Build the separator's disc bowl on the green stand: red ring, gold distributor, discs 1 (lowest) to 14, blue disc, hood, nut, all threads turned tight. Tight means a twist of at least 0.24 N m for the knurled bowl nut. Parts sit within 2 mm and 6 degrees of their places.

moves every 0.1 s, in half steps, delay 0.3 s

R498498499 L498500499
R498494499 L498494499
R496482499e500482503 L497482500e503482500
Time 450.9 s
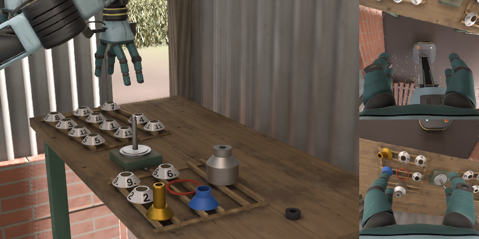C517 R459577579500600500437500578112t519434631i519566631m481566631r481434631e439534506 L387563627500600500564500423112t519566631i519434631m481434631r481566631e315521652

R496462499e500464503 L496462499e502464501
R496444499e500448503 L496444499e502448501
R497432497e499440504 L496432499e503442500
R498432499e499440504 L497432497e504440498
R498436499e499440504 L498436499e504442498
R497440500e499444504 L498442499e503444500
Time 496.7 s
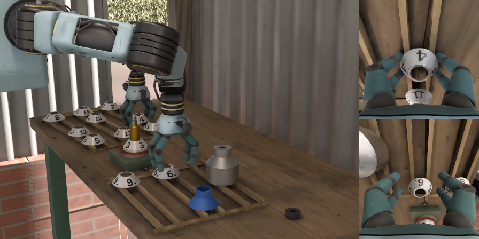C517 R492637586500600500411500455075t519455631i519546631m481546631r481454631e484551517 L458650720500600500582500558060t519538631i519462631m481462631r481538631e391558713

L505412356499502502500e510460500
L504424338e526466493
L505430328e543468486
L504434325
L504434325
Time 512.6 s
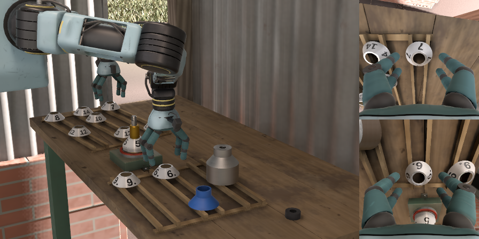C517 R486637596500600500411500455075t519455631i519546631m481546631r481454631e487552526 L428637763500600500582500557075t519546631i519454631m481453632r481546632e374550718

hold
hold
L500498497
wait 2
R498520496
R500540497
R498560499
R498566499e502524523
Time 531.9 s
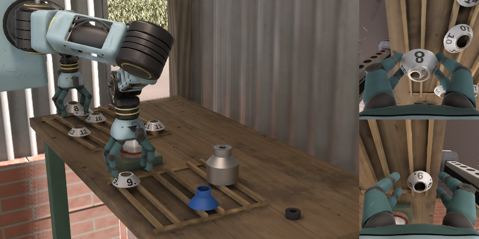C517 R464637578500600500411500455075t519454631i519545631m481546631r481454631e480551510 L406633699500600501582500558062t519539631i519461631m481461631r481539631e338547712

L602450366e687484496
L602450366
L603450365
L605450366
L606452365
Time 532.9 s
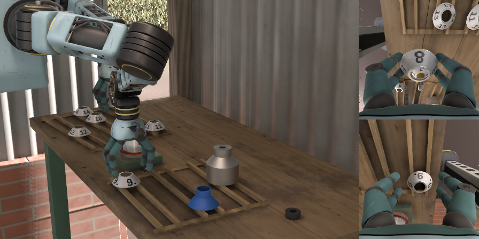C517 R464637578500600500411500455075t519454631i519545631m481546631r481454631e480551510 L450614647500600501582500557062t519539631i519461631m481461631r481539631e405544707

L520502472
hold
hold
hold
hold
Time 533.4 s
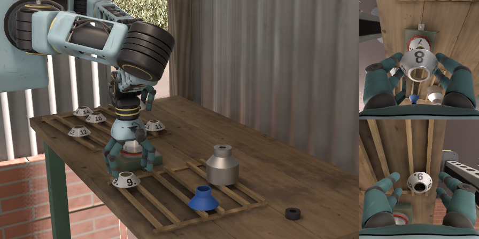C517 R464637577500600500411500455075t519454631i519545631m481546631r481454631e480551510 L463613630500600501582500557062t519539631i519461631m481461631r481539631e421544692

hold
hold
L497498503
L496498505
hold
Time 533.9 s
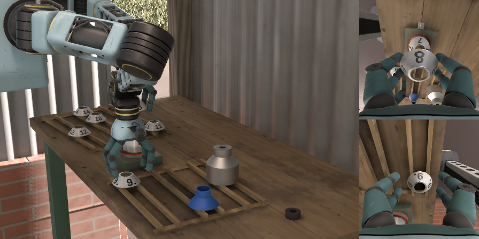C517 R464637577500600500411500455075t519454631i519545631m481546631r481454631e480551510 L463613630500600500582500557062t519539631i519461631m481461631r481539631e421544692

hold
hold
L496526502
L496554502
L495584503
L496596502
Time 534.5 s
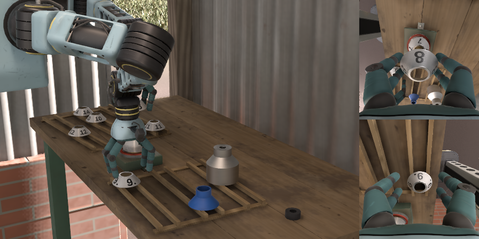C517 R464637578500600500411500455075t519454631i519545631m481546631r481454631e480551510 L463613630500600500582500557062t519539631i519461631m481461631r481539631e421544692

L496590502
L497574500
L496556502
L496542502
L497526500
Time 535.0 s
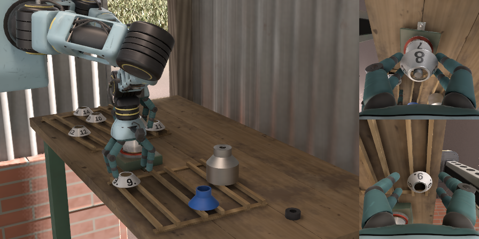C517 R464637578500600500411500455075t519454631i519545631m481546631r481454631e480551510 L463628630500600500582500557062t519539631i519461631m481461631r481539631e421551691

L497514500
hold
hold
hold
hold
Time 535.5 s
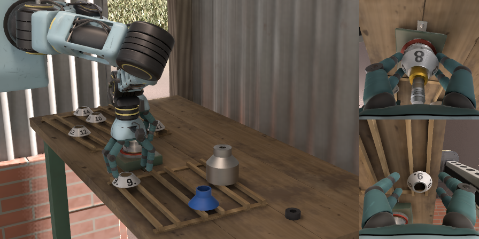C517 R464637578500600500411500455075t519454631i519545631m481546631r481454631e480551510 L463636630500600500582500557062t519539631i519461631m481461631r481539631e422556690

R491498511 Lt500506500i500494500m500494500r500506500
R484498523 L496494505t500507500i500493500m500493500r500507500
R479500532 L487484515
R478500533 L475472534
R481500526 L451466569
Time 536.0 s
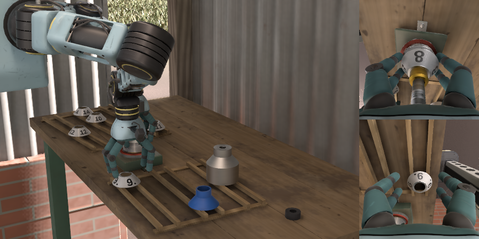C517 R464637578500600500411500455075t519454631i519545631m481546631r481454631e480551510 L463636630500600500582500557064t519541631i519460631m481460631r481540631e422556690

L433468600
L423478625
L421490640e385470589
L426502646
R500498500 L431508650
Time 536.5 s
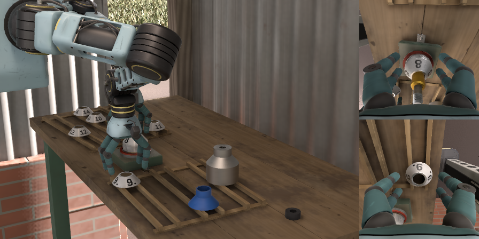C517 R460637583500600500411500455075t519454631i519545631m481546631r481454631e484552517 L457632639501600500582499557075t519546631i519455631m481455631r481545631e415552699

R500498500 L434512653
L435514654
L435514654
L435514654e381490516
L435516654e388492507
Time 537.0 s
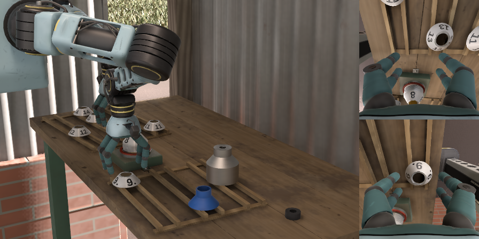C517 R460637583500600500411500455075t519454631i519545631m481546631r481454631e484553517 L443632669501600499582500557075t519546631i519455631m481455631r481545631e389548715

L435514654
L437514652
L436514647
L445512626
L457510597
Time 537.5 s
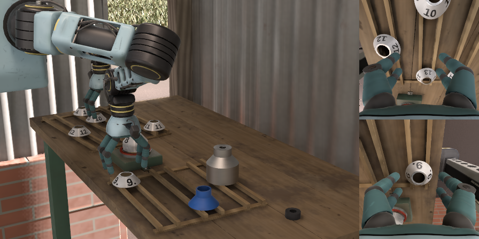C517 R460637584500600500411500455075t519454631i519545631m481546631r481454631e484553517 L430635700501600499582500557075t519546631i519455631m481455631r481545631e363547719

L473504561
hold
hold
hold
hold
